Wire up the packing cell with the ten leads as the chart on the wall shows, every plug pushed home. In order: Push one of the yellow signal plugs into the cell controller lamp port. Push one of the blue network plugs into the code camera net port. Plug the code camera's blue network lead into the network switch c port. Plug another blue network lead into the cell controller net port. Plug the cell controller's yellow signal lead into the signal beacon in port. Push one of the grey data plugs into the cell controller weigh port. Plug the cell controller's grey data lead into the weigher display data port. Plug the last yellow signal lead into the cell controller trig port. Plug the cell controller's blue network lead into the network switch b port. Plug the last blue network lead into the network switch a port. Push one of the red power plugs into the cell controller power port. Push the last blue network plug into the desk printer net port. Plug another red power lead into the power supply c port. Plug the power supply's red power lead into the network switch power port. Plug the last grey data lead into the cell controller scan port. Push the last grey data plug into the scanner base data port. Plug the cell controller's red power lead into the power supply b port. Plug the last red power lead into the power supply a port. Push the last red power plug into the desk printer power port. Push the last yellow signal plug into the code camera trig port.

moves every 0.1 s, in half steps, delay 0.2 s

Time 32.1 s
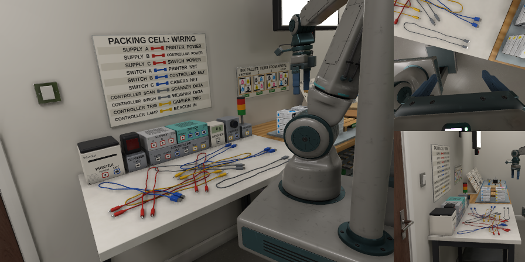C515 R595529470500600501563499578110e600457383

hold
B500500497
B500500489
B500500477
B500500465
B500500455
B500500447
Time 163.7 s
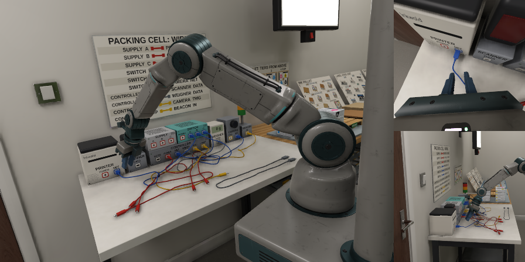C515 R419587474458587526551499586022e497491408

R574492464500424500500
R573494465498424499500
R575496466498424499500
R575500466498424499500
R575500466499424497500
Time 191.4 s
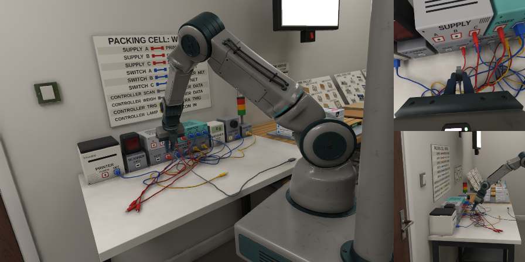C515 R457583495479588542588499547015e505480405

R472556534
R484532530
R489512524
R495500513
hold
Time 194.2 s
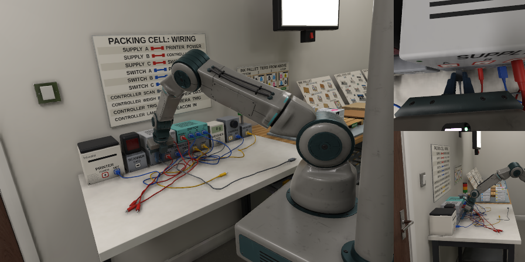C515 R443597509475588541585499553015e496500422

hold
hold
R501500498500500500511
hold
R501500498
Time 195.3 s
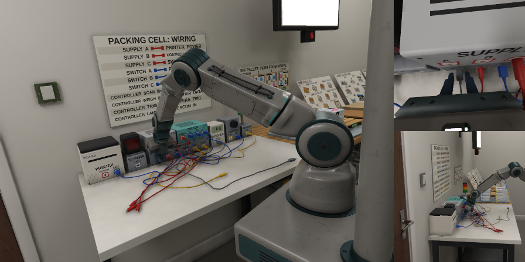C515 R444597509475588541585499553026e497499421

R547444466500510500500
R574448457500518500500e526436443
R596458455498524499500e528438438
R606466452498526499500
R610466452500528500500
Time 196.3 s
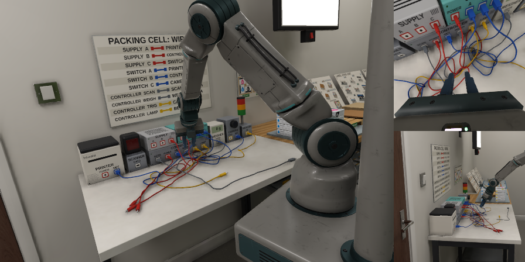C515 R485576488490588546598500522026e512471396

R614476459500532500500e528482442
R618482465499534497500
R618486470499536497500
R621494479501538498500
R623500484500540500500
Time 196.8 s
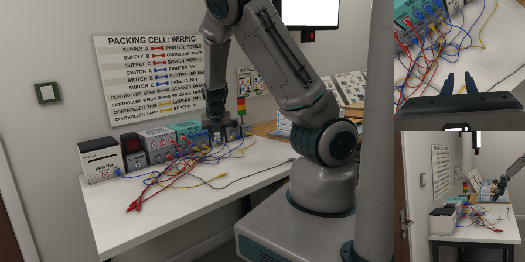C515 R516570477503588547600500493026e522464381

R623508491500542500500
R620514498501542498500
R619520506501542498500
R617526512501544498500
R617534518498544499500
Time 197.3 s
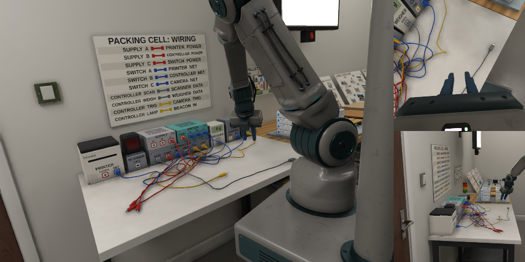C515 R548572474520588543590501457026e523463381

R612540525498544499500
R608546530501544498500
R603548534501542498500
R591552532500538500500
R575554528500532500500
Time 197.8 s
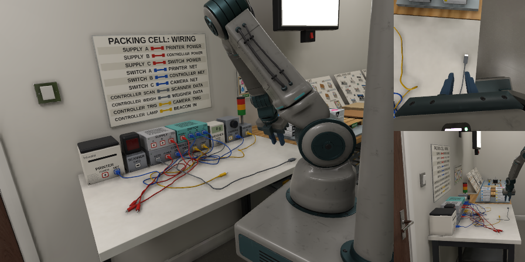C515 R579582481536588531566500425026e522468407

R547546518500522500500
R522532510502510501500
R507516503
R500506500
R498500499500500500500
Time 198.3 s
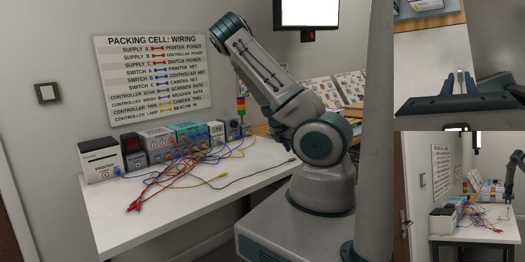C515 R593594486541588523549500413026e525477431

hold
R500500500
R496508499500498500500
R494516498500496500500
R495530496498494499500
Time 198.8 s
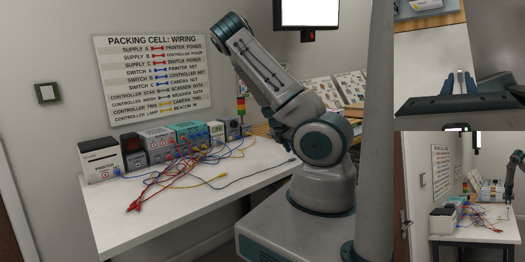C515 R592594486541588524549501413026e526477432

R493538495
R494532498500498500500
R498520499
R501510498
hold
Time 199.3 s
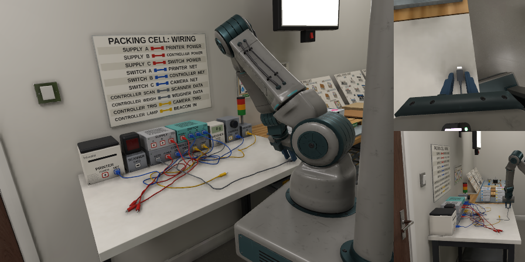C515 R591602486541588524552500414026e530478436

hold
R500502500499500502474
hold
hold
hold
hold
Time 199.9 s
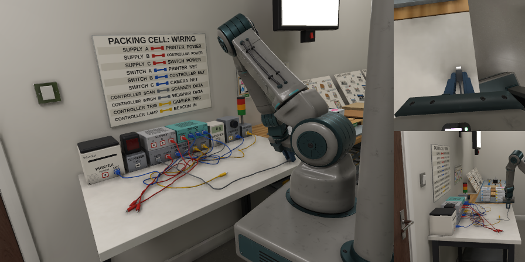C515 R591602485540588525552501415015e532478437

hold
R500488500
R500466500
R494434500500498500500
R485408499501496498500
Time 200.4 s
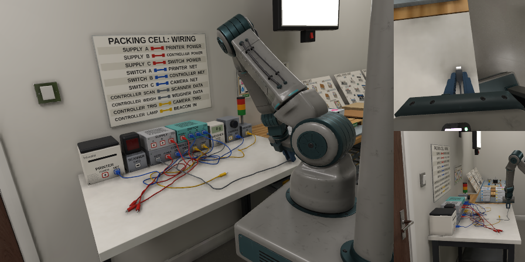C515 R591602485540588524552500414015e531478437

R466396500501490498500e438484404
R444396500500484500500e442486393
R421408500498478499500e453488391
R404424498499474497500
R389442499501470498500
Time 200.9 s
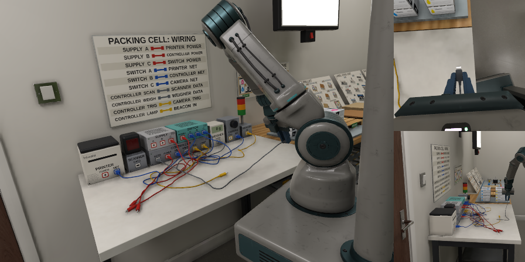C515 R584578485538588528558501419015e519472415

R379456499500466500500
R377466499500464500500
R374472500500464500500
R372478499500464500500
R372482499500462500500
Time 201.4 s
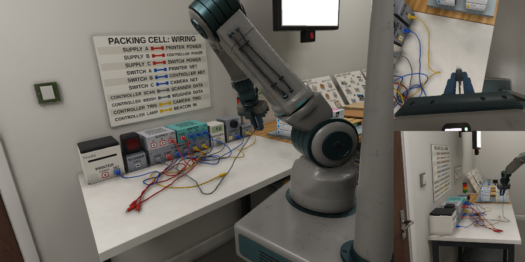C515 R554563484529588537579500438015e513470389

R372490499499462502500
R372496499499464502500
R370502498499464502500
R371508496500462500500e489508494
R373514497500462500500e485512501
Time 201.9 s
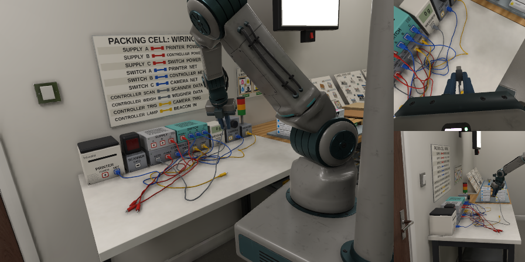C515 R520559484516588545595500468015e513471378

R372520499499464502500
R374526500499464502500
R377530499499464502500
R377536499501464503500
R379540499501464503500
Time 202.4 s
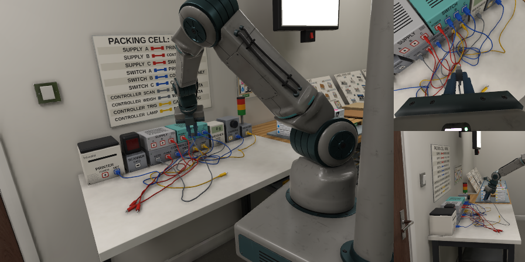C515 R485564483500588547600499502015e508474379

R380546500499466502500
R382550501500466500500
R384554501500466500500e458548538
R390558503499468502500
R405566514499474502500
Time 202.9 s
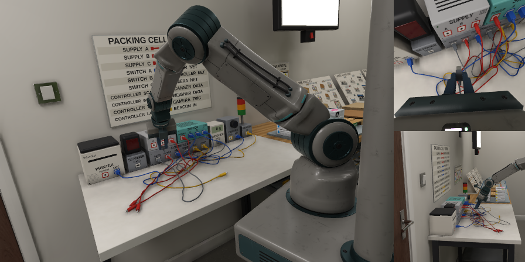C515 R452575482485588545594499533015e499483388

R424572525501482503500
R447570533501490503500
R467558537
R481534533
R488514526500500500500
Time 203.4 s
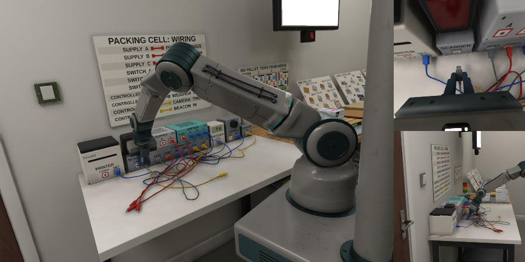C515 R429592485476588541585499552015e489499400

R494502515
hold
hold
hold
R495500513
